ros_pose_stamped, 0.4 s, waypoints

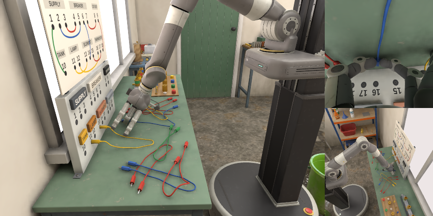R 744 11 8, 54 -3 -84, 18 98 9, 6, tips 0 -18 159, 30 121 160, 0 11 161, -30 119 161. Camera 623 925 479, -5 -91 -41, -100 8 -4
pose: {position: {x: 0.7438, y: 0.0115, z: 0.0085}, orientation: {x: 0.102, y: 0.954, z: 0.016, w: 0.282}}
gripper: {position: 0.0057}
thumb: {thumb_x: 0.0000, thumb_y: -0.0176, thumb_z: 0.1586}
index: {index_x: 0.0303, index_y: 0.1208, index_z: 0.1600}
middle: {middle_x: 0.0000, middle_y: 0.0115, middle_z: 0.1609}
ring: {ring_x: -0.0303, ring_y: 0.1186, ring_z: 0.1615}

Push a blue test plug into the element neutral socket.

pose: {position: {x: 0.7428, y: 0.0098, z: 0.0148}, orientation: {x: 0.103, y: 0.955, z: 0.006, w: 0.280}}
gripper: {position: 0.0000}
thumb: {thumb_x: 0.0000, thumb_y: 0.0033, thumb_z: 0.1453}
index: {index_x: 0.0303, index_y: 0.1124, index_z: 0.1663}
middle: {middle_x: 0.0000, middle_y: -0.0200, middle_z: 0.1373}
ring: {ring_x: -0.0303, ring_y: 0.1093, ring_z: 0.1681}
